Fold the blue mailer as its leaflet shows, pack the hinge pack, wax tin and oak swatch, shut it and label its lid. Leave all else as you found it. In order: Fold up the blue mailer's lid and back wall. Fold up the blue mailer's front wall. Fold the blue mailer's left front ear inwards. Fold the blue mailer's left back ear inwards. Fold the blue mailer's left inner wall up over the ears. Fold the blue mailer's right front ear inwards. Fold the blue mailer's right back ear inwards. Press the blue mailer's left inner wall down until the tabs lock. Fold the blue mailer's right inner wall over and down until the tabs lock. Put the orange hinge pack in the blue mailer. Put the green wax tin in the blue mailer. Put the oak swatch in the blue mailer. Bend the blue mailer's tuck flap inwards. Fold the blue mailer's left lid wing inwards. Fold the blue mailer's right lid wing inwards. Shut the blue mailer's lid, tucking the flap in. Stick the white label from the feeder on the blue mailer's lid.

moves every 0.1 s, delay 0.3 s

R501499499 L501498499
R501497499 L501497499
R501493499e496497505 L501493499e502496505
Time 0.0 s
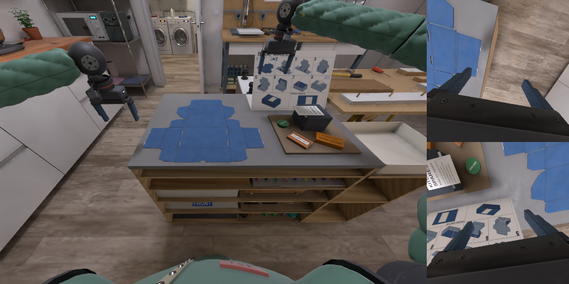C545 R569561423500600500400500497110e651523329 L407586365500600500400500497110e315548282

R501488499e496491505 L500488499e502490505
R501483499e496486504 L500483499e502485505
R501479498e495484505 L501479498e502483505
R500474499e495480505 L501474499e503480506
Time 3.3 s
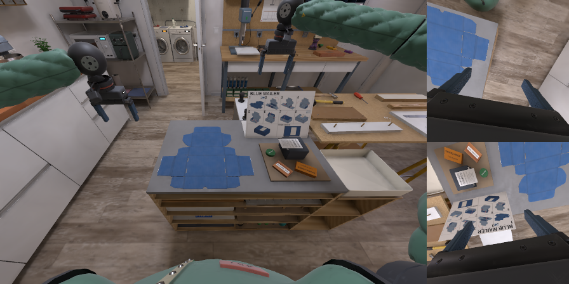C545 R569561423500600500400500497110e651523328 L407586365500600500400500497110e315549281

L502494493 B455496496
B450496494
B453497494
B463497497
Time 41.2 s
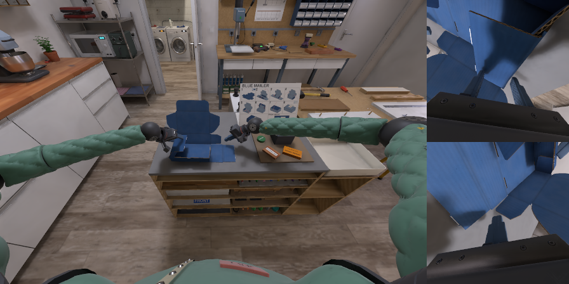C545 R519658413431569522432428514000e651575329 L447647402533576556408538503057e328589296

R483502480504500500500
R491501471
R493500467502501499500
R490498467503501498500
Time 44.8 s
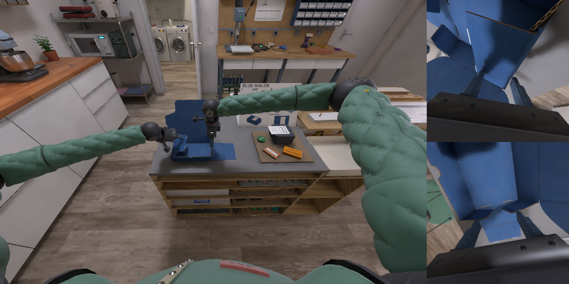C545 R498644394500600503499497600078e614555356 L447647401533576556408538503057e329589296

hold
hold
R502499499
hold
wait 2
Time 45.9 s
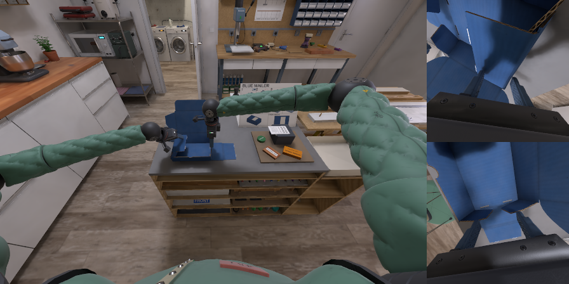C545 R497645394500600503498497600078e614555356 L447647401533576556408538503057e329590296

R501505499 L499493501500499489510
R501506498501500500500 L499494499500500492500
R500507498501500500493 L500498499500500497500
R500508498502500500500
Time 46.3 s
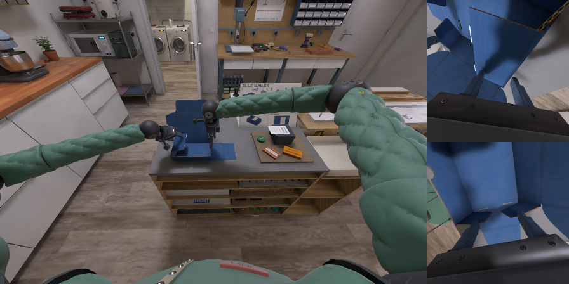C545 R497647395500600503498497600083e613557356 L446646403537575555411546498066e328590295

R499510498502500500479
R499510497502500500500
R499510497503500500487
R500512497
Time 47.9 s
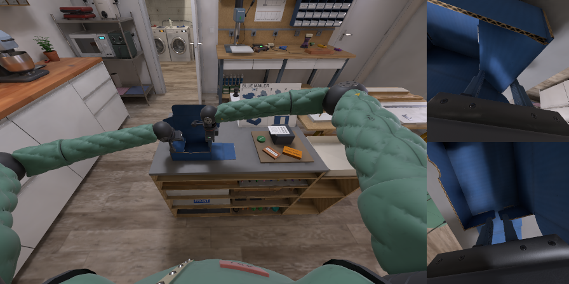C545 R495651395500600508498492600022e611559357 L445653403506583555400509498048e335590306

L492505499499499506489
L494504499500495503500
L497501499501492501480
L500499499500495498500
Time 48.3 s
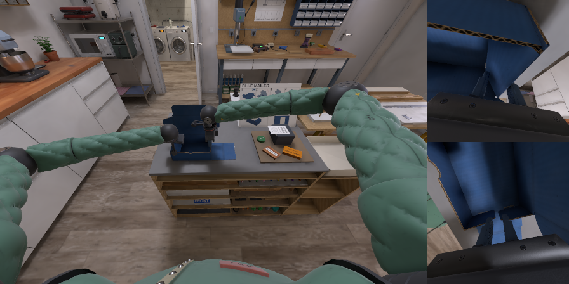C545 R495651395500600508498492600022e611559357 L442656403489583555401489498029e340590312

L501498499500500496500
L501498500500503495500e495497496
L500497500500503495500
L500496500501503496500
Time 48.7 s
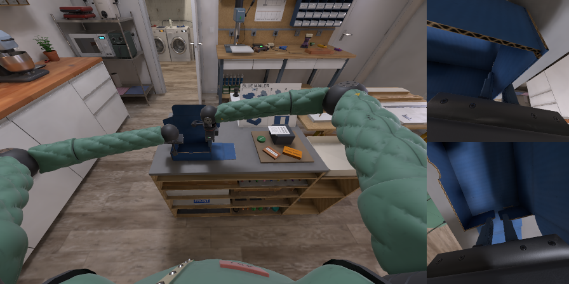C545 R495651395500600508498492600022e611559357 L441657403488584554401491492017e340592311

L499496500501502498500
L499495500
L499494500500500500500
L500495500500500500496
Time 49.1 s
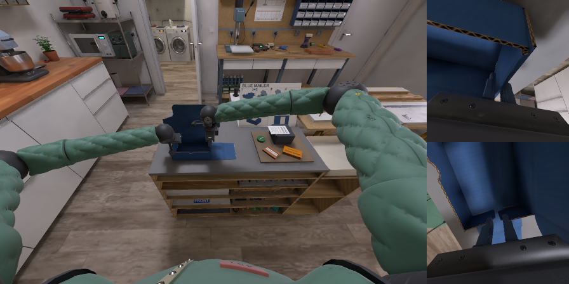C545 R495651395500600509498491600022e611558357 L441656403499584554400500498011e336590308

hold
hold
hold
hold
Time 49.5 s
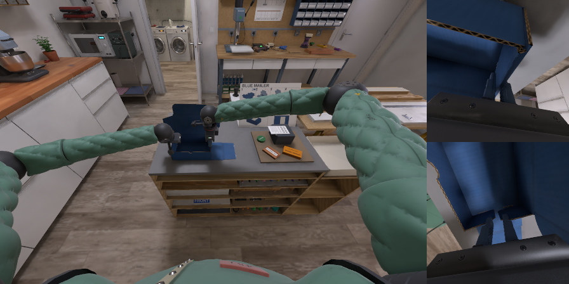C545 R495651395500600509498491600022e611558357 L441655403499584554400500498010e336589307

hold
hold
L500497500501499500497
L500497500501499500497
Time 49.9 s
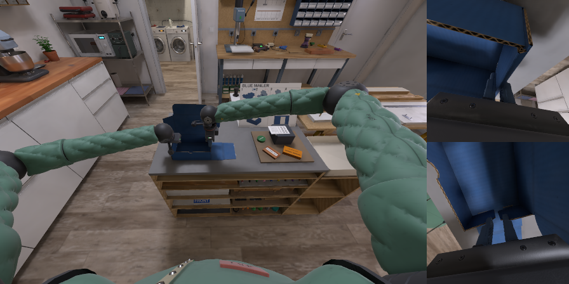C545 R495651395500600509498491600022e611558357 L441655403499584554400500498009e336589307

L501500500500500500497
L501503500500500500497
L501505499
L502506499
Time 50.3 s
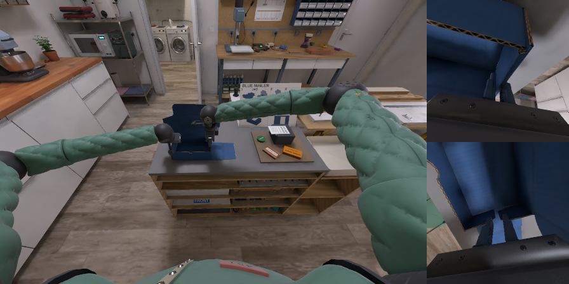C545 R495651395500600509498491600022e611558357 L441656403499584554400500498009e336590307

L502508499
L502511499
L502514499
L502515499
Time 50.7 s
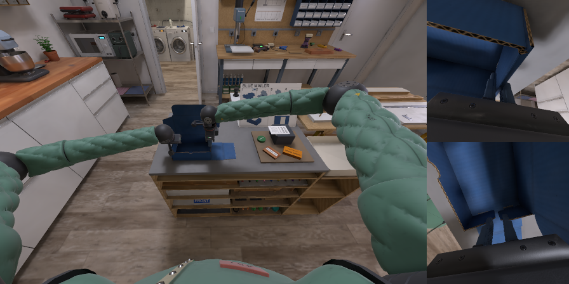C545 R495651395500600509498491600021e612559357 L441657403499584555400500498009e336591307

L502515499
L502515499
L502514499
L502514499
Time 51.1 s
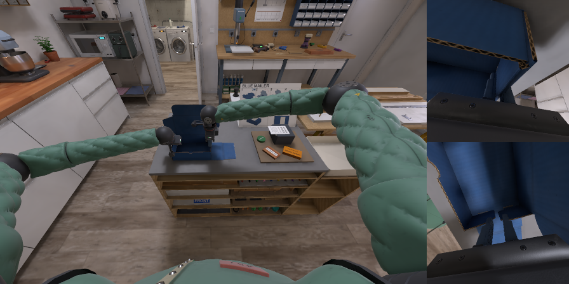C545 R495651396500600509498491600021e611559358 L440660404499583555400500498009e337592307

L502516499e506506504
L502518499
L502520500
L502522500
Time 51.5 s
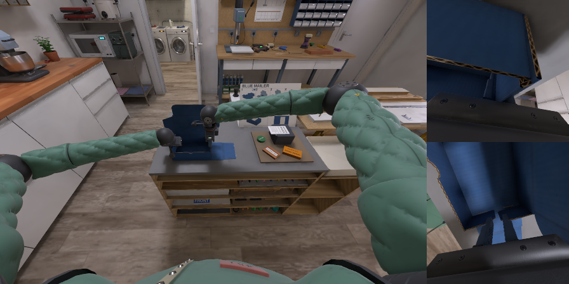C545 R495651396500600509498491600021e611559358 L440662404499584554400500498009e337593307

L502522501503500500504
hold
hold
L502520502504500500500
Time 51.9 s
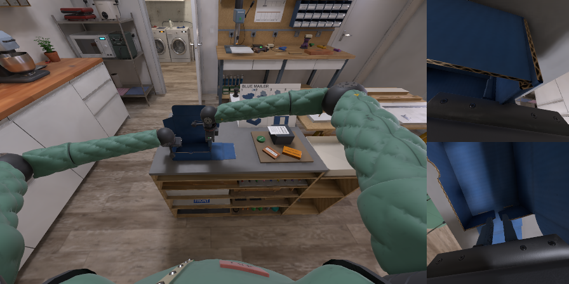C545 R495651396500600509498491600021e611559359 L440664404499586552400500498009e337593309

hold
hold
L502515501504500500490
L502509501
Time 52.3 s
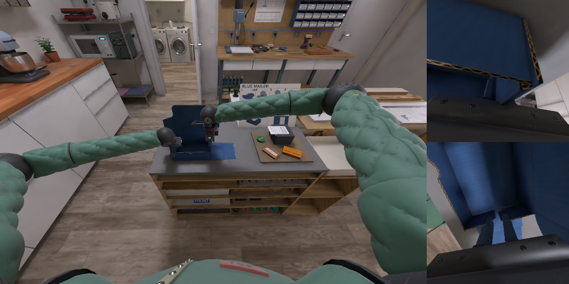C545 R495651396500600509498491600021e611559359 L440664404499586551400500498009e337593309

L502504501
L501500501
L501497501
L501496501
hold
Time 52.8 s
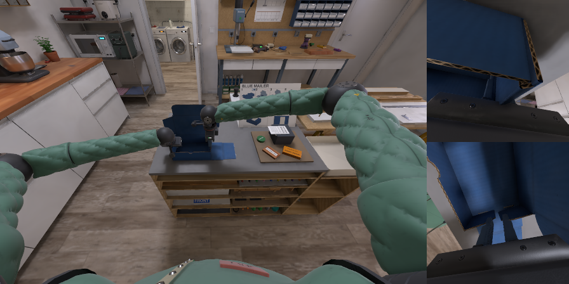C545 R495651396500600508498492600021e611559358 L440664403499586551400500498009e337593308

hold
L501500500
L502504500
L502508501
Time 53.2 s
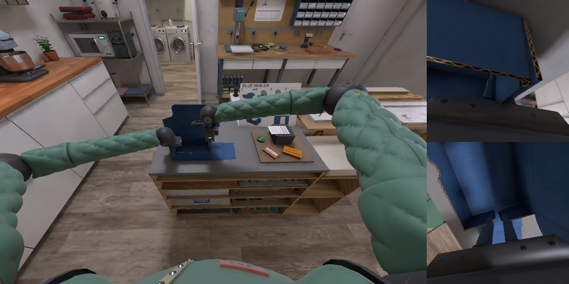C545 R495651395500600508498492600021e611558357 L440663402499586551400500498009e337593307

L502512501e504507502
L502516501
L502520501
hold
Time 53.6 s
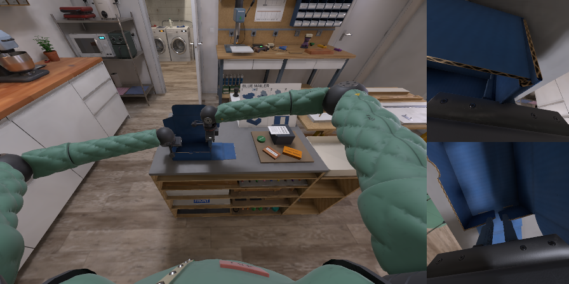C545 R495651395500600509498491600021e611559358 L441664403499586551400500498009e337593307

hold
L502521501
hold
hold
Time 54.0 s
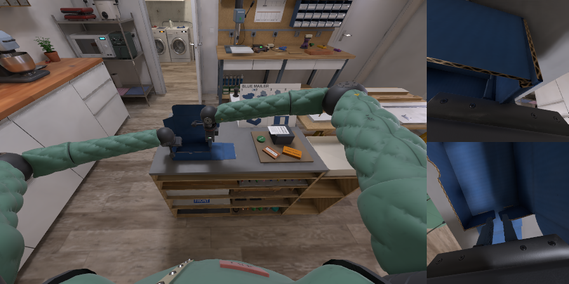C545 R495651396500600509498491600021e611559359 L440664404499586551400500498009e337593309

L502520501504500501508
hold
L502521501
L502521501
L502522502
L502522502
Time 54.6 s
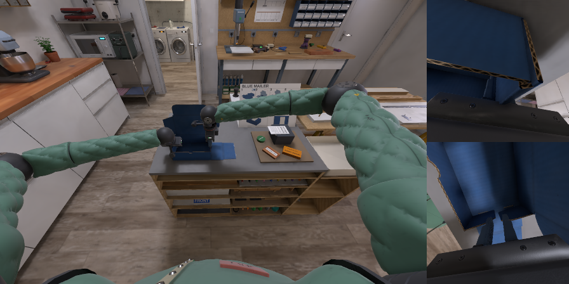C545 R495651396500600509498491600021e611559359 L440664404499586551400500498010e337593309

L502523502
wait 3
L502516502506499500490
L502509502
L502503502
L502498502
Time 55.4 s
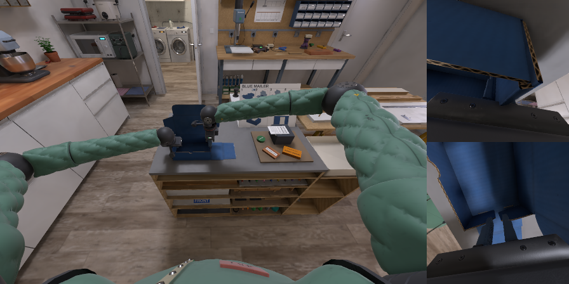C545 R495651397500600509498491600021e611559359 L440664404499587550400500498009e338593309

L502494502
L502491502
hold
hold
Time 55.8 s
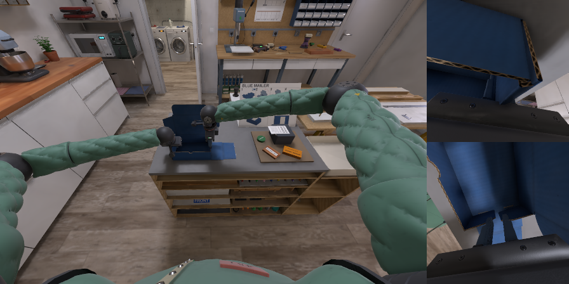C545 R495650395500600508498492600021e611558358 L441663403499587550400500498009e337593308

L501500500
L501504500
L501506500
L501506500e504505502
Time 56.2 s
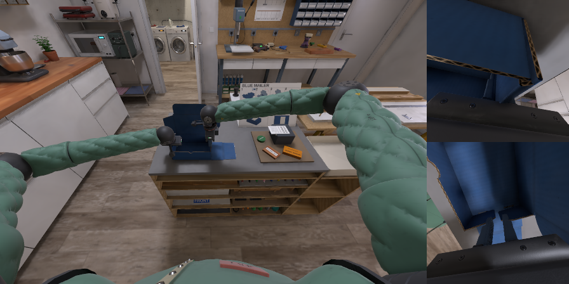C545 R495650395500600508498492600021e612558357 L441662403498586552400499498009e337592307

L501506500
hold
hold
L501502500504499501510
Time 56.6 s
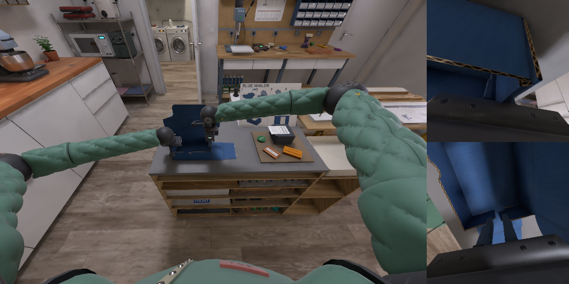C545 R495651395500600509498491600021e612558357 L441663403500586551400501498009e337593307

L501498500504499501505
L502495500
L502495500
L501496499
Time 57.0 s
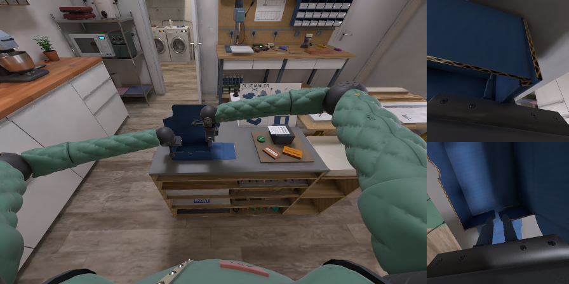C545 R495651395500600509498491600021e611558357 L441663403499586551400500498012e337592307

L500498499
L500502499
L500505499501500500500
L500507499
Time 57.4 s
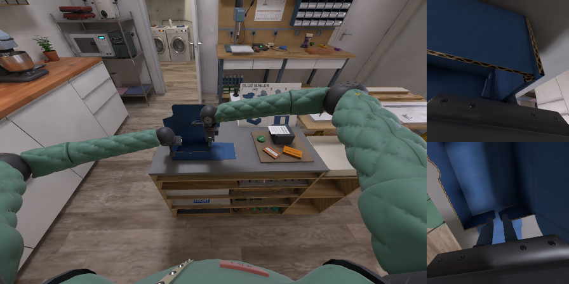C545 R495651395500600509498491600021e611558357 L441661403499584554400500498014e337592307

L500509499
hold
L500507500501500501492
L500507500
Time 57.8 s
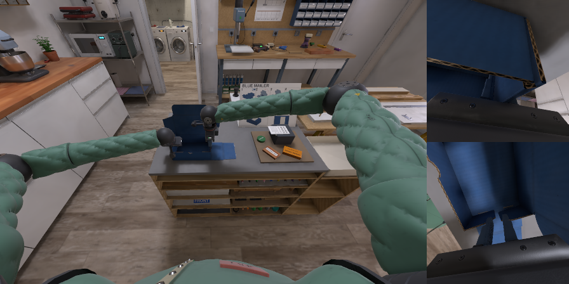C545 R495651395500600509498491600021e611559357 L441663403499584554400500498014e337593307

hold
hold
L501507500
L501510500
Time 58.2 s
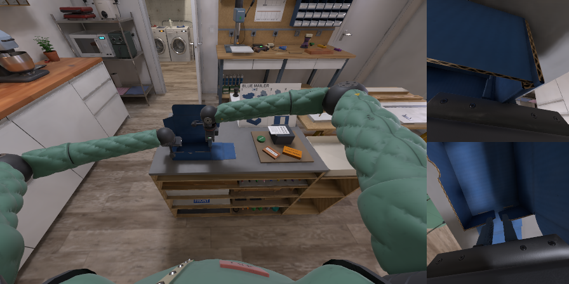C545 R495651395500600509498491600021e611559358 L441663403499585553400500497011e337593307

L501513500
L501517500502500500497
L501520500
hold
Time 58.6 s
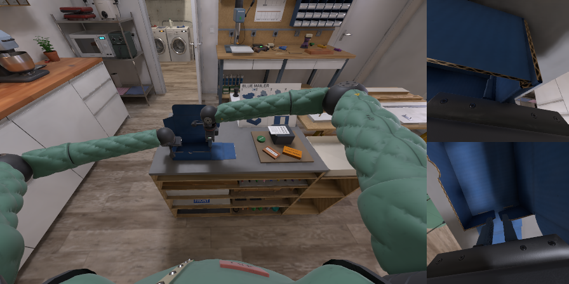C545 R495651396500600509498491600021e611559358 L441663404499585553400500497009e337593308

hold
hold
L501512501504500501510e503506501
L502506501504500501503e502504501
R501505498499500500500 L502500501e500502500
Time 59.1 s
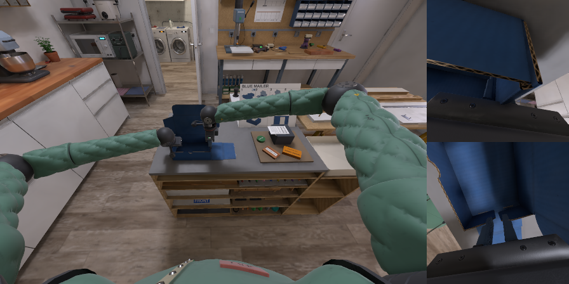C545 R495651396500600509498491600021e611559359 L440664404499586551400500497009e337594308

R501504497497500500500 L502496501
R502503497496500500500 L501495501504500501500
R502503496496500501500 L501495500
hold
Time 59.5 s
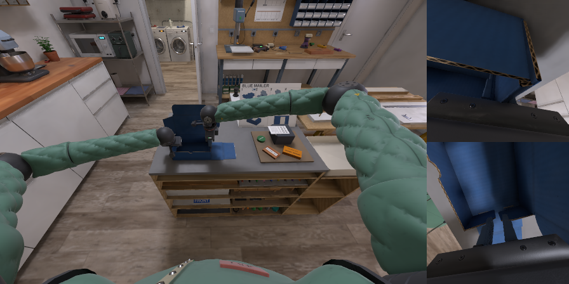C545 R495651395500600507498493600020e611559358 L441663403499585552400500498012e337592308

R502502496498500500500 L501498499
L501501499
L501504499
L501506499
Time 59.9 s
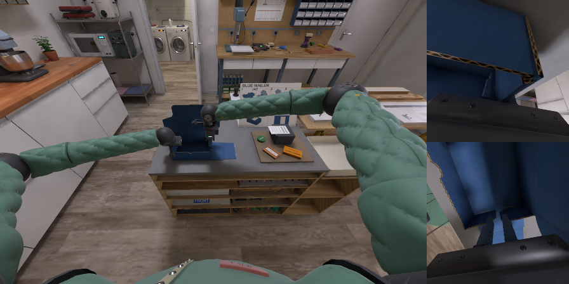C545 R495651394499600503498497600020e612559357 L441662403499584554400500498012e337592306

L500507499
R501503498 L500507499501500500493
hold
hold
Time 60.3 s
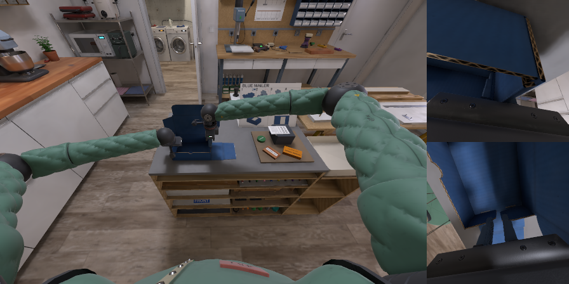C545 R495651394500600502498498600021e611559357 L441662403499584554400500498013e337593307

hold
hold
hold
L501509499
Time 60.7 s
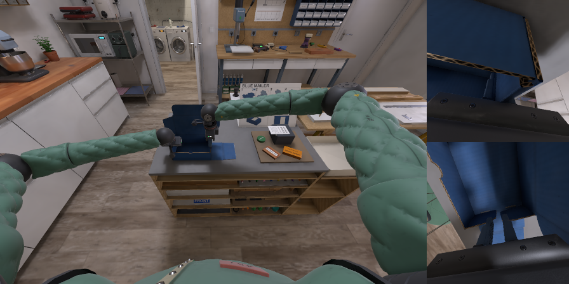C545 R495651395500600502498498600020e611559357 L441663403499584554400500498009e337593307

L501513499
L501516499
L501518499
L501519500
L501520500
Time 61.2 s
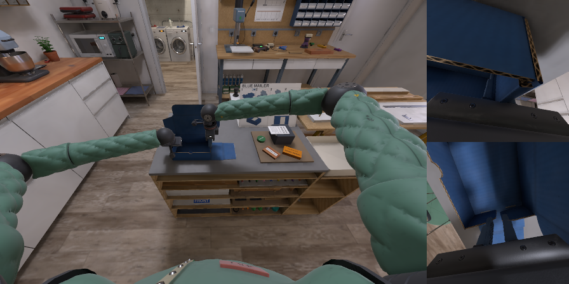C545 R495651395500600502498498600020e611560358 L441663403499585553400500498010e337593307

L501520500
hold
hold
hold
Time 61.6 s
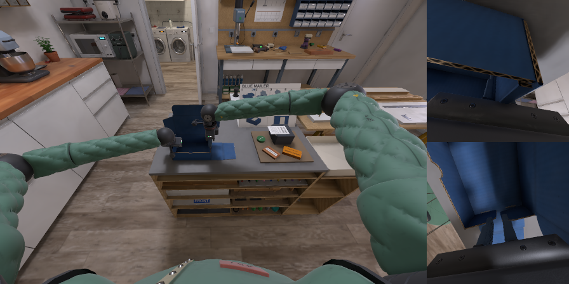C545 R495651395500600502498498600020e611560358 L440664404499586552400500498009e337593308

L501519501504500500504
hold
R501502498500500500480
R505493496500497501500 L501519501
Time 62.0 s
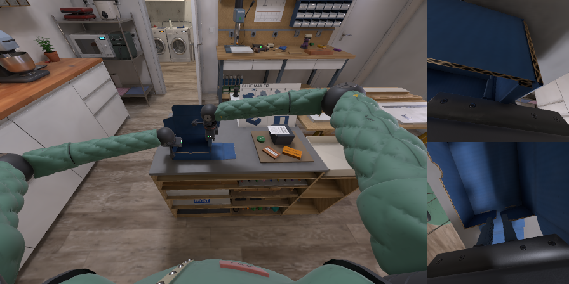C545 R495651395500600502498498600020e611560358 L440664404499586551400500498009e337593308

R510484494501492502500e513492495
R520483493503481506500e530491487
R530490491505471509500
R538497490506465511500
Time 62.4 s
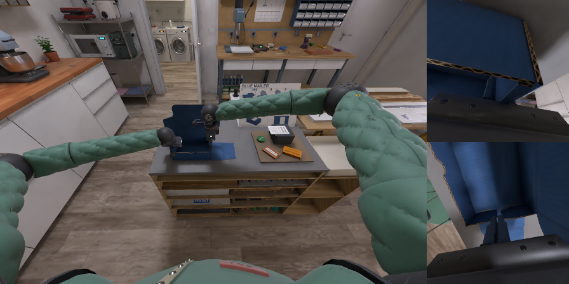C545 R496649394499600502494498600000e612559358 L441664403499586551400500498009e338593308

R538500490507464511500
R537504492508464511500
R536508494509464510500e545510466 L501518501505500500490
R536512496510464510500e539511467 L501515501
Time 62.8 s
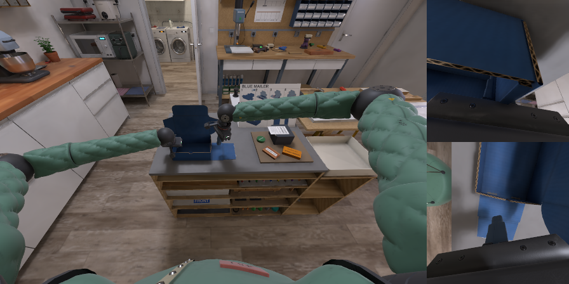C545 R509646391483598506453487587000e630558349 L440665404499586551400500498009e337594309

R534515498511465510500e534515468 L501512501
R533516498511466510500e530517469 L501508502
R531515497511468509500e524515473 L501505502
R526518497509474508500 L501504502
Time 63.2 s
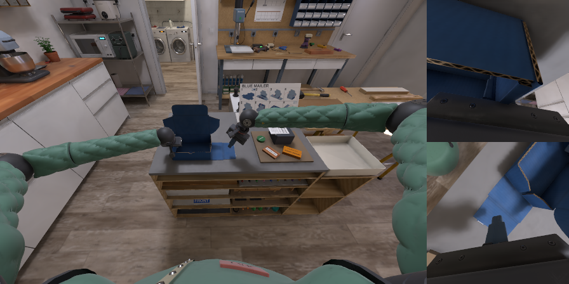C545 R525650389465593506419466548000e650562333 L440664403499586550400499498009e337593308

R516522496506482506500
R507521496504489503500 L500503501506499498500
R501514498 L500503501506498496500
R498507499 L499504501505498495500
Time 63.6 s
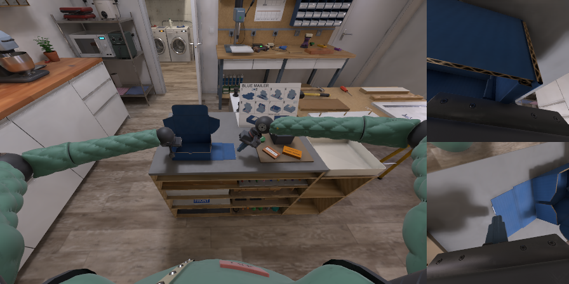C545 R537658387451587500413451506000e662568320 L440664403499586550400499499009e337593308

R496504499500500501500 L499504501505499494500
R491502499500500504500 L500504502505499495500
R484501499500501507500
R483498501500500511500 L501504502505500500500
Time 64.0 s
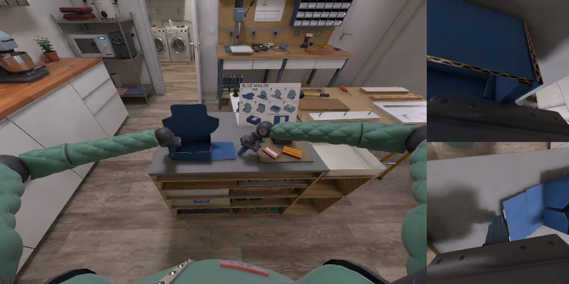C545 R538664387450586499414450499000e662572318 L440664403503586551400504498009e336593306

R487493503500500516500 L501504502505500502500
R490491505500500516500 L503504501505500503500
R489489509500500514500e497518498 L504504501505501502500e506505505
R490486512500500509500 L502504501505499502500e506504506
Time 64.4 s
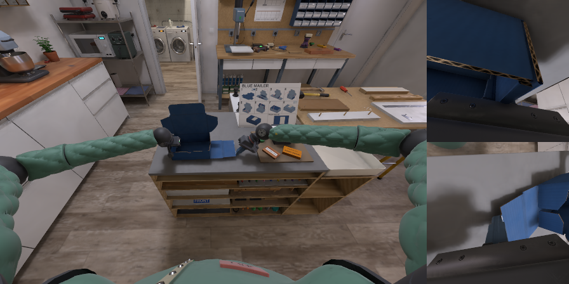C545 R532664387439579499421439499000e662576318 L439664403504586551400506497009e335593305

R489481512500500504515 L501504500505499503500
R487476513503501499500
R487472514507501496534
R486472512509501493500
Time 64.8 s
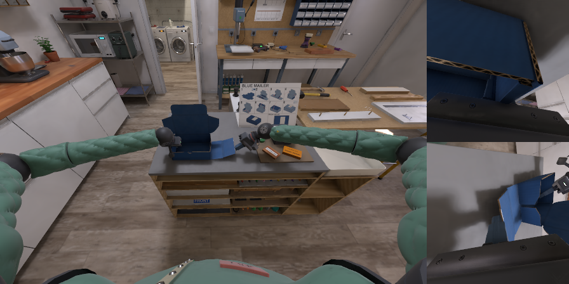C545 R528659391426567499433426499000e662582316 L440664403500586551400501498009e336592307

R484472510511501490521e486473522
R480475510513501488500e483469525
R477478512516502489512
R474483514518503489500
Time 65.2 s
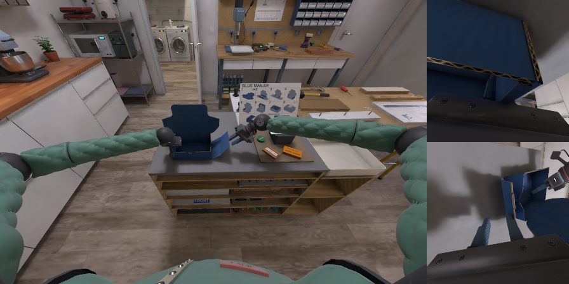C545 R522647397431572507427432493044e660576321 L440663403499586551400500498009e336592307

R471487514519504489500
R471490511517507491500
R473491507515511493500
R475495503511513496500 L502504500505500500500
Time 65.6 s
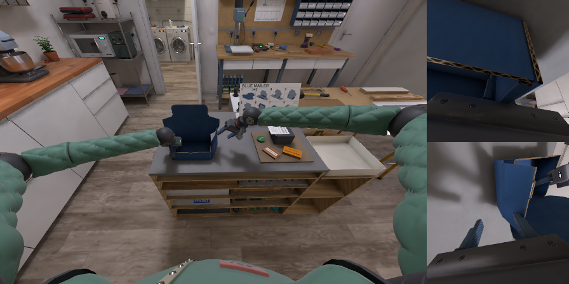C545 R512639403445579527416449481066e653564330 L440664403499586551400500498009e337592307

R475501500506513498500
R477510498501513498500
R478516497499512498500
R482520497499507496500
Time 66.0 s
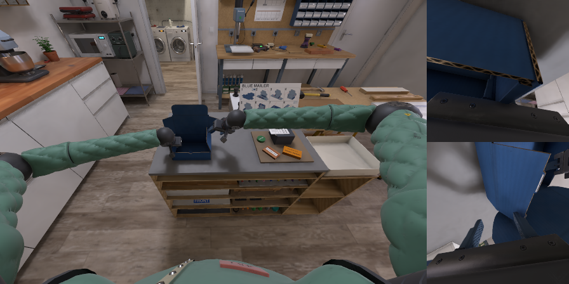C545 R501637406458576549410460486066e642567339 L440664403499586551400500498009e337592307

R484522498500503491497
R490522498500501487500e467499519
R496520498499500484490
R503516499500500482500
